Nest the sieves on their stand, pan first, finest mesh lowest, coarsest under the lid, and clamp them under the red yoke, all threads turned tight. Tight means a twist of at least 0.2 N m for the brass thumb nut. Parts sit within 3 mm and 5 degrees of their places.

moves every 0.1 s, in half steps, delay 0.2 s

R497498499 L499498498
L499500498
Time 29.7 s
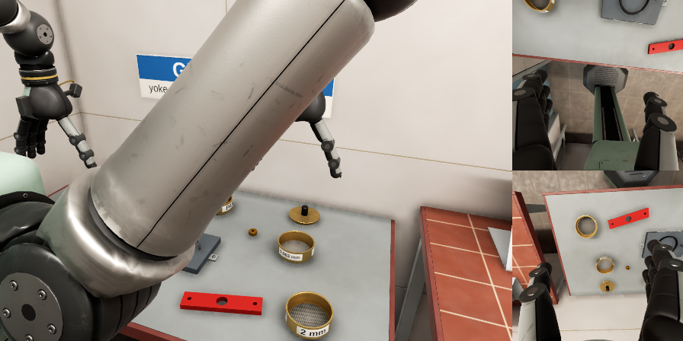C526 R517565393500600500405500531126t500425645i523574647m500574647r477574647e517491318 L400572414501600500595499469126t500576645i523426647m500426647r477426647e325492399

R499500498
Re506494504 Le501494506
Re510490502 Le500490509
R496498497e511488504 L496500497e502488513
Re513488505 Le502488513
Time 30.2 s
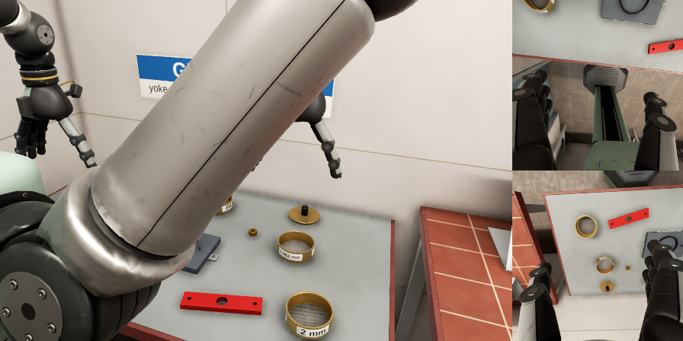C526 R517565393500600500405500531126t500425645i523574647m500574647r477574647e518490318 L400572414501600500595499469126t500576645i523426647m500426647r477426647e325490400

Re513484505 Le502484514
Re514482507 Le503480516
Re516480506 Le504478518
R498500496e516480506 Le505478520
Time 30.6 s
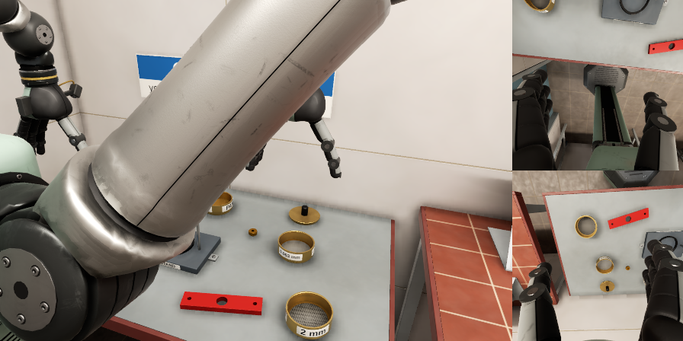C526 R517565393500600500405500531126t500425645i523574647m500574647r477574647e521487318 L400572414501600500595499469126t500576645i523426647m500426647r477426647e326487402

Re516478506 Le505478520
Re515478508 Le508476521
Re515476508 Le508476521
Re513476509 Le509476520
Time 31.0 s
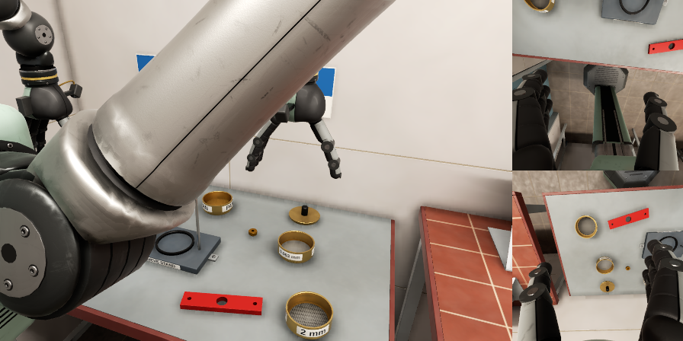C526 R517565393500600500405500531126t500425645i523574647m500574647r477574647e524482319 L400572414500600499595499469126t500576645i523426647m500426647r477426647e327481406

Re514476511 Le509476518
Re514476511 Le509478520
Re512476512 Le509478520
Re512476512 Le511478519
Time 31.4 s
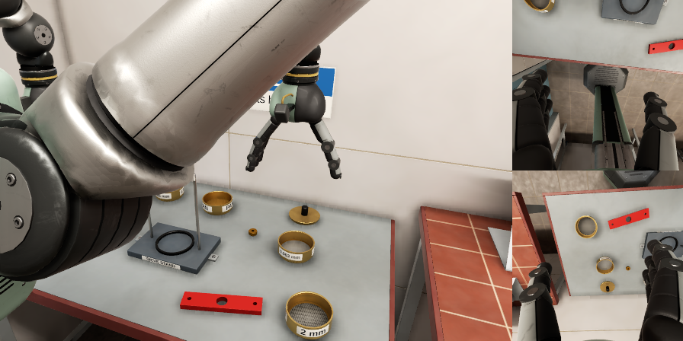C526 R517565393500600500405500531126t500425645i523574647m500574647r477574647e527477321 L400572414500600499595499469126t500576645i523426647m500426647r477426647e328476410

Re512476512 Le511478519
Re510476513 Le511478519
Re509474514 Le513478518
Re509476514 Le512480516
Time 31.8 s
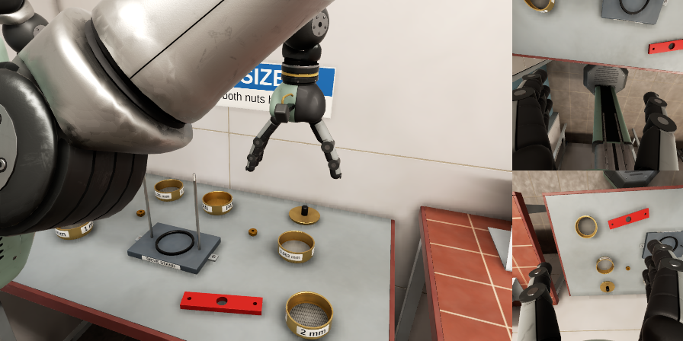C526 R517565393500600500405500531126t500425645i523574647m500574647r477574647e530471322 L400572414501600499595499469126t500576645i523426647m500426647r477426647e330471414

Re508480512 L496498497e510484515
R496496497e504486509 Le508488512
Re503488507 Le506492508
hold
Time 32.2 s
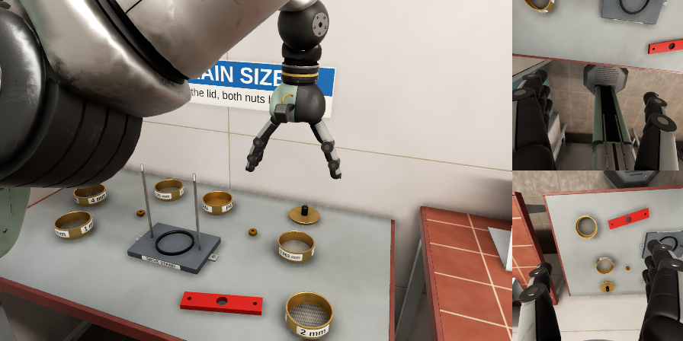C526 R517565393500600500405500531126t500425645i523574647m500574647r477574647e531467324 L400572414500600499595499469126t500576645i523426647m500426647r477426647e333467417

Re501494506 Le504496505
hold
hold
hold
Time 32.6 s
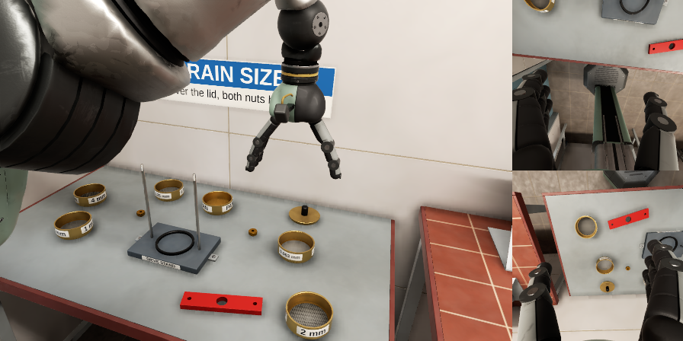C526 R517565393500600500405500531126t500425645i523574647m500574647r477574647e532466325 L400572414501600499595499470126t500576645i523426647m500426647r477426647e333466418

hold
B501500500
B506498500
B514496499
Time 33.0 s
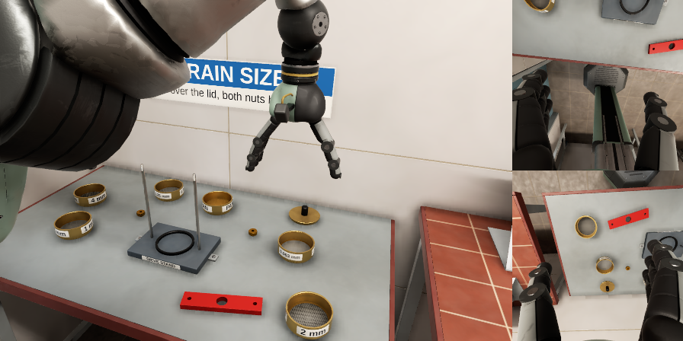C526 R517565393500600500405500531126t500425645i523574647m500574647r477574647e532466325 L400572414501600499595499470126t500576645i523426647m500426647r477426647e333466418

B524493498
B534491498
B542489497
B547487497
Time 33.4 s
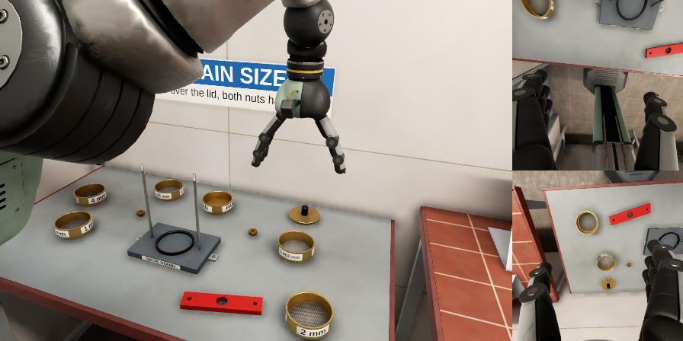C526 R522565400500600500405500531126t500425645i523574647m500574647r477574647e537466333 L405572422501600500595499469126t500576645i523426647m500426647r477426647e339466427

B549486497
B551486497
B551486496
B547487496
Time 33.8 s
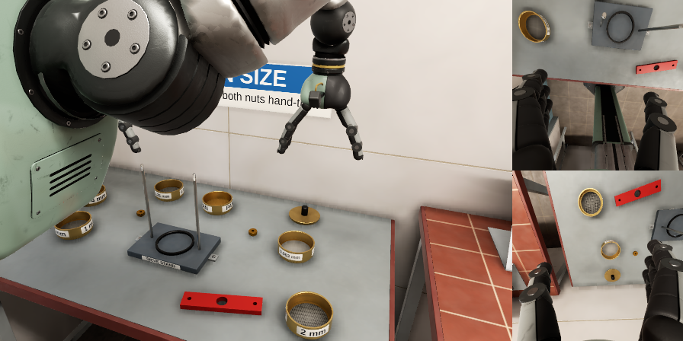C526 R538565420500600500405500532126t500425645i523574647m500574647r477574647e550466350 L421572443500600499595499468126t500576645i523426647m500426647r477426647e352466446

B544488497
B537490498
B530492498
B521494498
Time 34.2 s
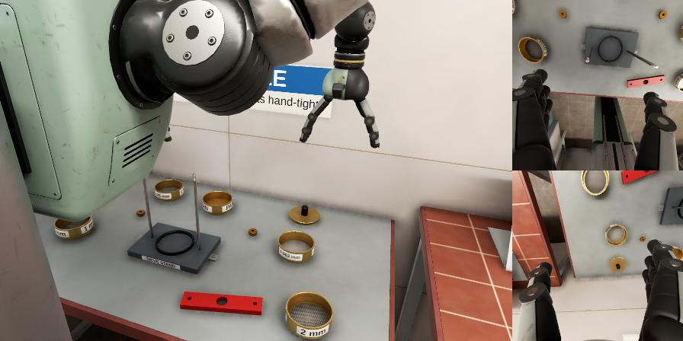C526 R549566435500600500406500533126t500425645i523574647m500574647r477574647e561466365 L433572459500600499594499467126t500576645i523426647m500426647r477426647e364466462

B511497499
hold
hold
hold
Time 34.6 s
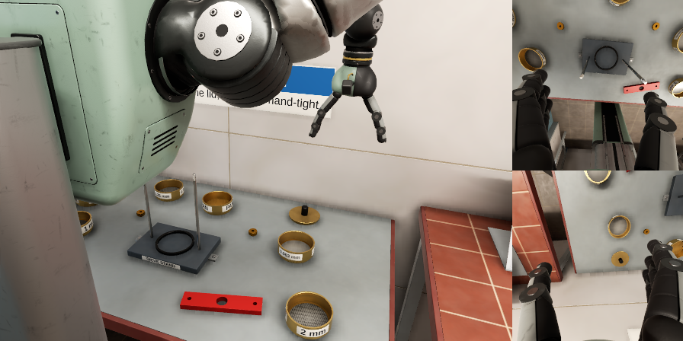C526 R552565438500600500406500533126t500425645i523574647m500574647r477574647e565466369 L435572462500600499594499467126t500576645i523426647m500426647r477426647e368466468

hold
hold
hold
hold
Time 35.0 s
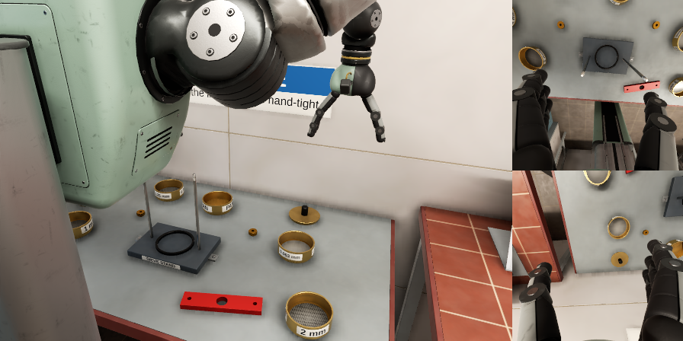C526 R551565437500600500406500533126t500425645i523574647m500574647r477574647e564466369 L435572462501600499594499467126t500576645i523426647m500426647r477426647e368466468

hold
hold
L508512516500490500500t500496500i500504500m500504500r500504500
L524528537500480500500t500495500i500505500m500505500r500505500
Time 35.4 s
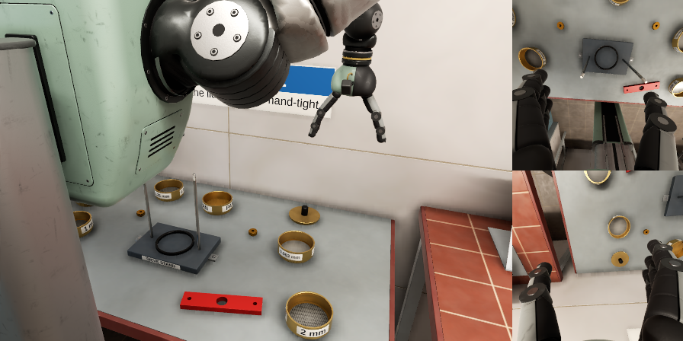C526 R551565438500600500406500533126t500425645i523574647m500574647r477574647e564466369 L435572462501600499594499467126t500576645i523426647m500426647r477426647e368466468

L536540558500470500500t500495500i500505500m500505500r500505500
L543546568500464500500t500496500i500504500m500504500r500504500
L545548567502464499500t500499500i500501500m500501500r500501500
L544548565502464499500t500491502i500505501m500505501r500505501
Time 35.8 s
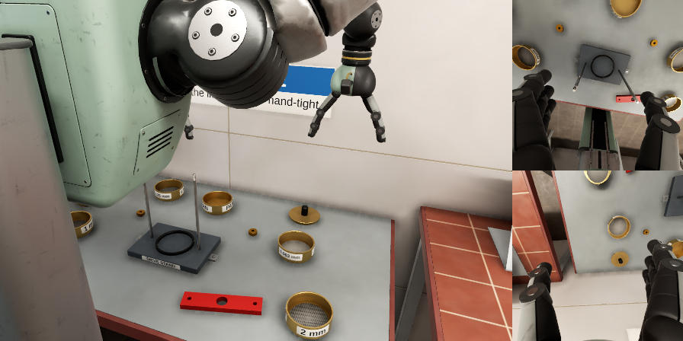C526 R551565438500600500406500533126t500425645i523574647m500574647r477574647e564466369 L442580474500600499599500487120t500570645i523432647m500432647r477432647e376473473

L543546566502462499500t500499500i500501500m500501500r500501500e556542518
L543548568502462499500t500497501i500502500m500502500r500502500e559542515
L543550566502462499500t500490502i500505501m500505501r500505501
L542554564502462499500t500501500i500499500m500499500r500499500
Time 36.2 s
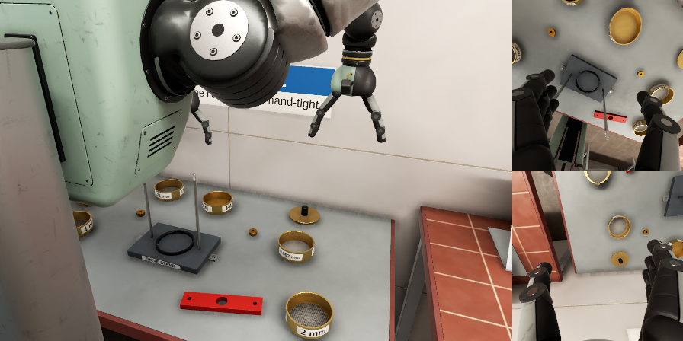C526 R551565438500600500406500533126t500425645i523574647m500574647r477574647e564466369 L453591489500600499599500515114t500566646i523435647m500435647r477435647e388482477

L539560559502464499500t500503498i500498499m500498499r500498499
L533568553502464499500
L527576545503462501500
L523582536503462501500
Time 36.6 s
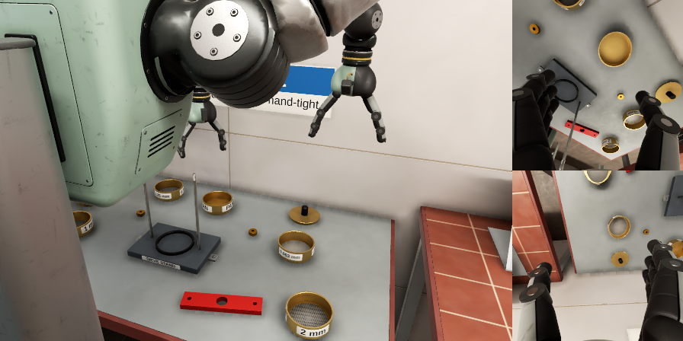C526 R551565438500600500406500533126t500425645i523574647m500574647r477574647e564466369 L462606504500600499589500546114t500566645i523435647m500435647r477435647e400495479

L518588527504464498500
L513592520504462498500
L505592511502462499500
L502590504502466499500e524586486
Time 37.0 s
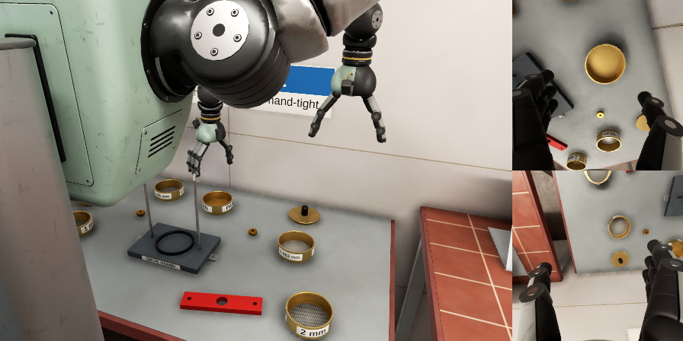C526 R551565438500600500406500533126t500425645i523574647m500574647r477574647e564466369 L467626510500600500572500569115t500567645i523434646m500434646r477434646e409513478

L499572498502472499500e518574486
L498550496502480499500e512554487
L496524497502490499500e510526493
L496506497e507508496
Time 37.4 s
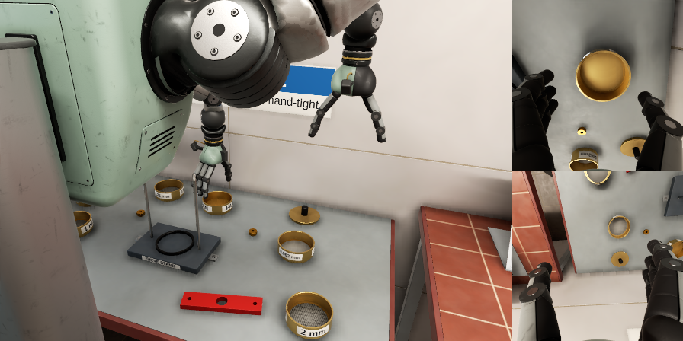C526 R551565438500600500406500533126t500425645i523574647m500574647r477574647e564466369 L467640510500600500559500581115t500567645i523434646m500434646r477434646e413527476

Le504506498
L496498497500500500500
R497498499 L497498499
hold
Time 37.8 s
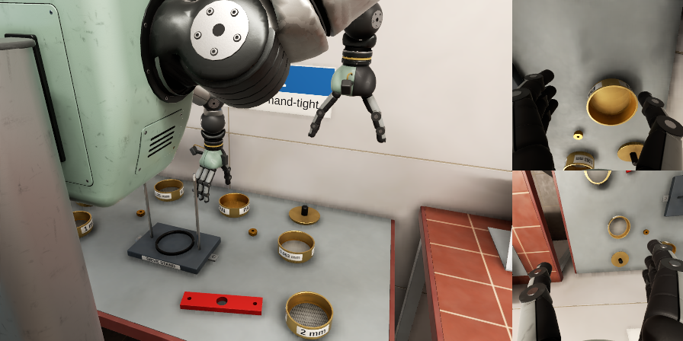C526 R551565438500600500406500533126t500425645i523574647m500574647r477574647e564466369 L467641510500600501558500582115t500567645i523434646m500434646r477434646e413529476

hold
L500498473
L504498446
L505496426
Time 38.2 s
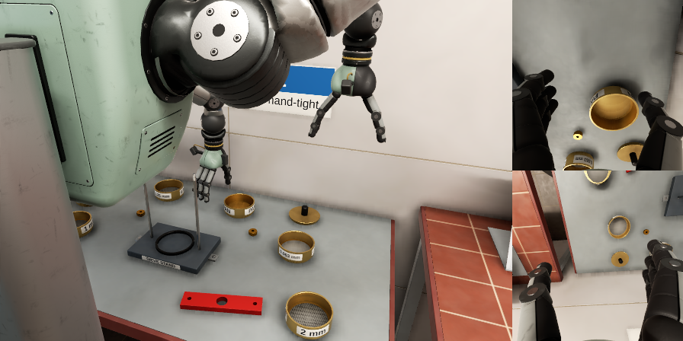C526 R551565438500600500406500533126t500425645i523574647m500574647r477574647e564466369 L467641508500600500558500582115t500567645i523434646m500434646r477434646e412528476

L507496416
L506498428
L503498449
L502498474
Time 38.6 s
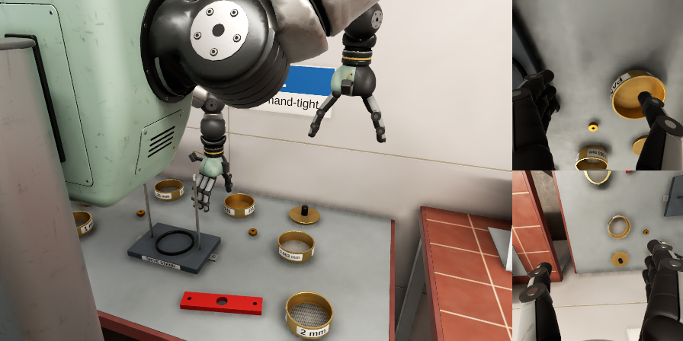C526 R551565438500600500406500533126t500425645i523574647m500574647r477574647e564466369 L469641491500600501558499582115t500567645i523434646m500434646r477434646e409527478

hold
hold
hold
hold
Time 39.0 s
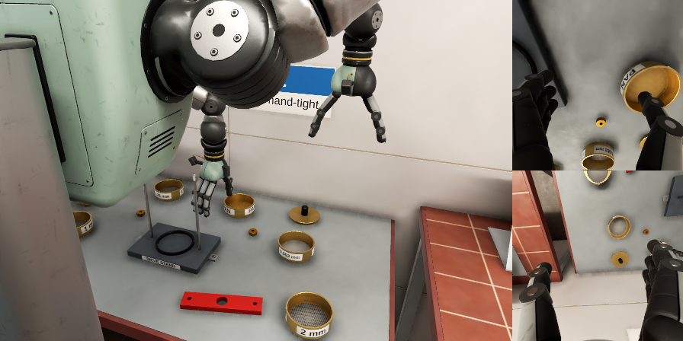C526 R551565438500600500406500533126t500425645i523574647m500574647r477574647e564466369 L470641489500600500558500582115t500567645i523434646m500434646r477434646e409528478

hold
L496498497
L495498498
hold
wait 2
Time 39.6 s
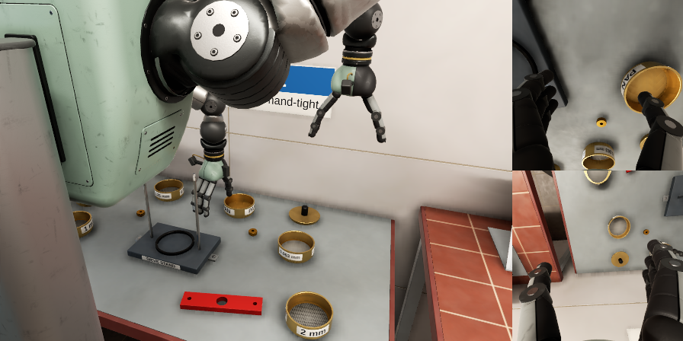C526 R551565438500600500406500533126t500425645i523574647m500574647r477574647e564466369 L469641489500600500558500582115t500567645i523434646m500434646r477434646e409527478

B503499500
B512496500
B524493500
B535490500
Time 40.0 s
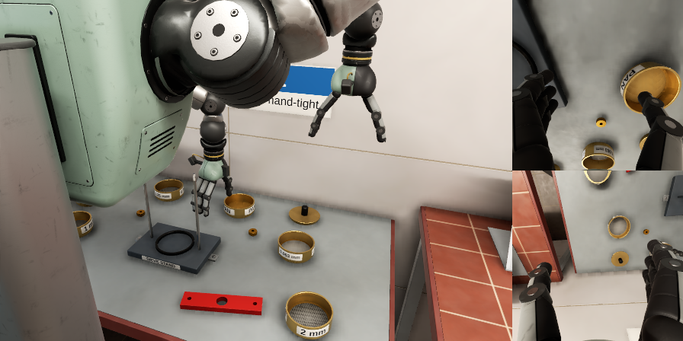C526 R552565438500600500406500533126t500425645i523574647m500574647r477574647e566466371 L470640490500600501558499582115t500567645i523434646m500434646r477434646e410528479

L503504505 B540488500
B539488500
B532490500
B521494500
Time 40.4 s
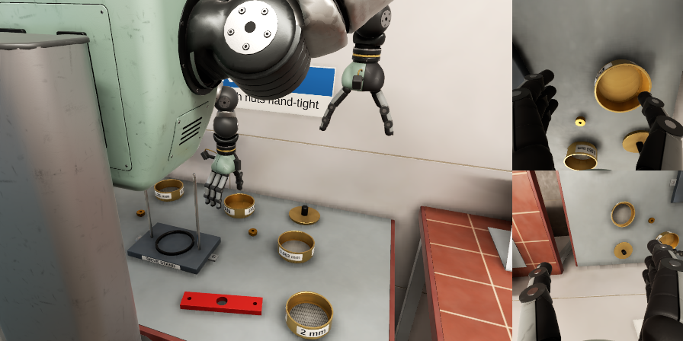C526 R563566454500600499406500533126t500425645i523574647m500574647r477574647e575466385 L481641505500600500558500582115t500567645i523434646m500434646r477434646e420528493

B509498500
hold
hold
hold
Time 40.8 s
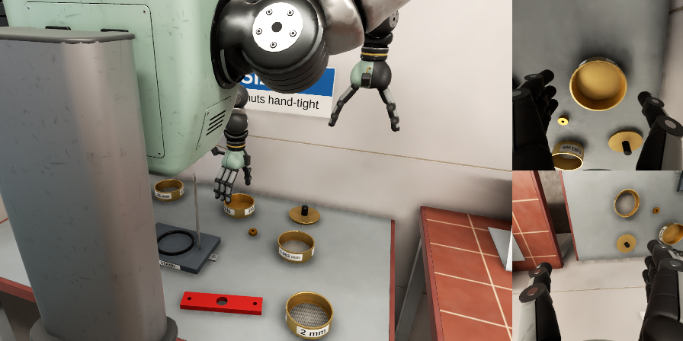C526 R566565457500600500406500533126t500425645i523574647m500574647r477574647e579466388 L484640508500600500558500582115t500567645i523434646m500434646r477434646e422527498

hold
hold
hold
hold
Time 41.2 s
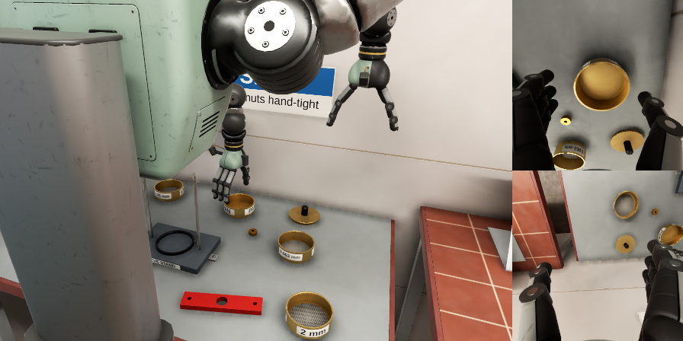C526 R566565458500600500406500533126t500425645i523574647m500574647r477574647e578466389 L483641509500600500558500582115t500567645i523434646m500434646r477434646e423528497

hold
hold
L509516495
L521536492
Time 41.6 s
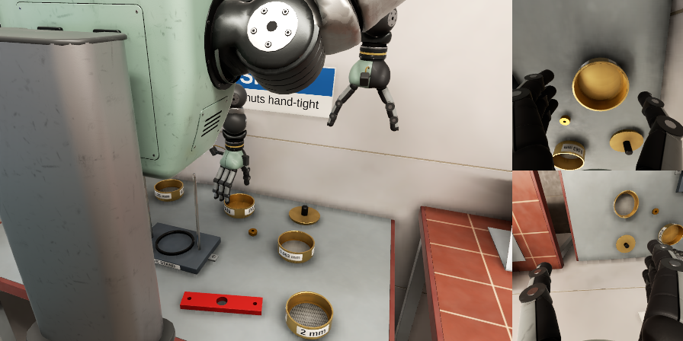C526 R565565457500600500406500533126t500425645i523574647m500574647r477574647e579466389 L483640508500600500558500582115t500567645i523434646m500434646r477434646e423527498

L518546491
L507544496t500497500i500502500m500502500r500502500
L499534498t500493500i500506500m500506500r500506500
L496524497t500491500i500509500m500509500r500509500
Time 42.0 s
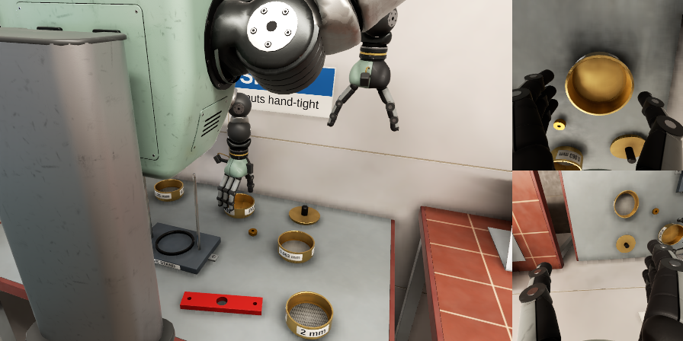C526 R566565458500600500406500533126t500425645i523574647m500574647r477574647e579466389 L487649508500600500558500582114t500567645i523435646m500435646r477435646e428534494

Lt500490500i500510500m500510500r500510500
L496502497t500502500i500511500m500511500r500511500
L497500499t500506500i500511500m500501500r500511500
Lt500493502i500503501m500505501r500503501
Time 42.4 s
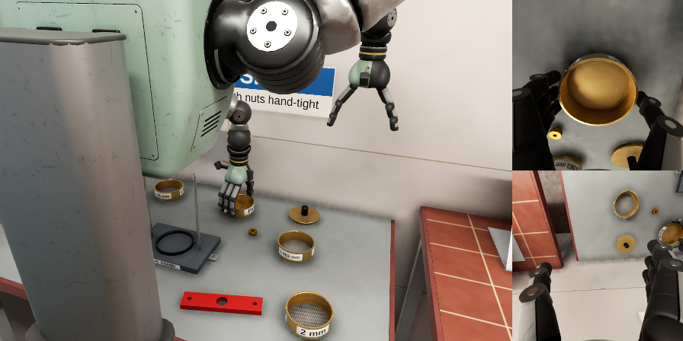C526 R566565457500600500406500533126t500425645i523574647m500574647r477574647e579466389 L487653507500600500558500582100t500561645i523446646m500443646r477446646e429536493

Lt500478502i500503501m500507501r500504501
Lt500467501i500506501m500514501r500508501
Lt500472500i500509500m500515501r500511500
Lt500470499i500515500m500521500r500516500
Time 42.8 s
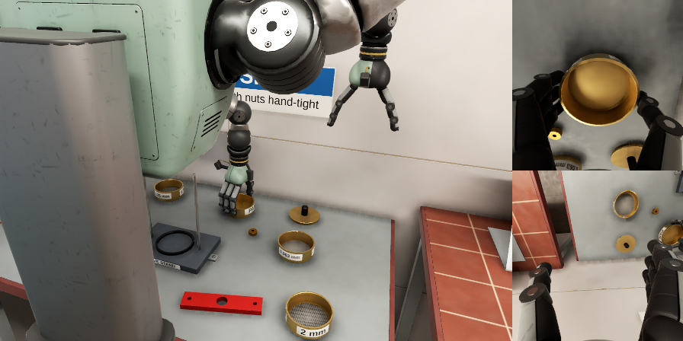C526 R566565457500600500406500533126t500425645i523574647m500574647r477574647e579466389 L487653508500600500558500582098t500559646i523448647m500444646r477448647e429536493

Lm500522500
hold
L496494497
L495472496
L493446490500498500500
L482424473500486500500
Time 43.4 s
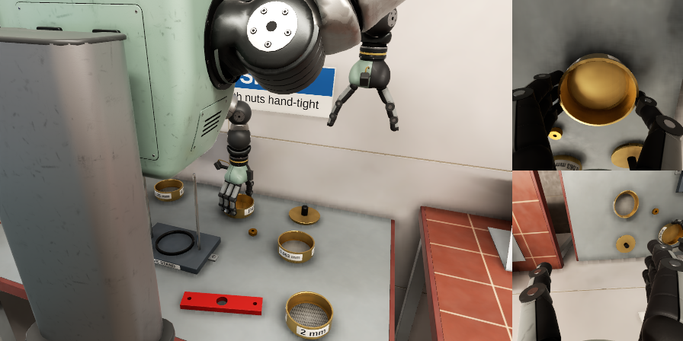C526 R566565458500600500406500533126t500425645i523574647m500574647r477574647e579466389 L487651507500600500558500582097t500559646i523448647m500444646r477448647e428535494

L470412455500472500500
L467406447502464499500
L466406446500464500500e451454518
L466406446500462500500e460456514
